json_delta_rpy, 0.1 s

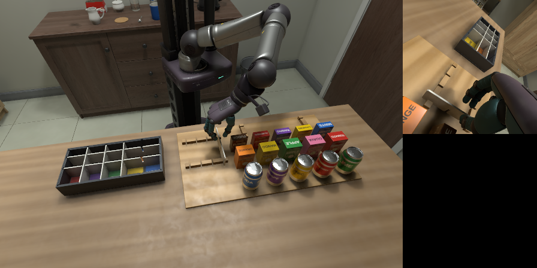R 503 -138 78, 1 0 -100, -33 -94 0, 19, tips 15 30 124, 24 64 125, 6 63 125, -10 40 66, -21 39 59. Base. Camera 905 -419 623, -59 31 -74, 49 87 -3

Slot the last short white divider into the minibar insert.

{"arm": {"position": {"x": -1.4, "y": 0.1, "z": -8.1}, "grip": 0.09}}
